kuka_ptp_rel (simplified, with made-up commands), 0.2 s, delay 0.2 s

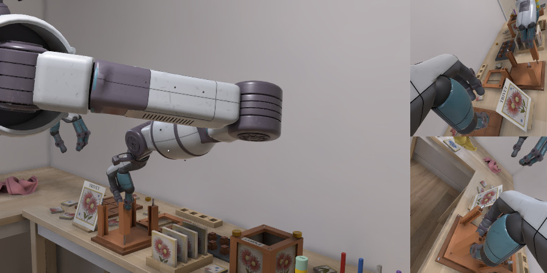R joints 90 31 -108 122 58 -38 9, 435 121 156, 14 3 -99, -3 100 3, 7, tips 22 39 153, 24 76 154, 9 56 79. L joints 133 111 -129 121 104 -51 -40, 434 474 271, 13 -12 -98, -71 68 -17, 36, tips 22 -30 153, 34 -86 155, 9 -86 154. Torso joints 561. Base. Camera -369 -1225 652, 63 76 -18, 77 -64 2

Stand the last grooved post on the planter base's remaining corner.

R: PTP_REL {A1 -0.92, A2 -0.15, A3 -0.51, A4 -0.61, A5 -1.72, A6 0.54, A7 0.35}
R: GRIP(0.0)
R: SET_thumb({thumb_x 0.6, thumb_y 0.0, thumb_z -0.2})
R: SET_index({index_x 0.0, index_y 0.8, index_z -0.1})
L: GRIP(36.4)
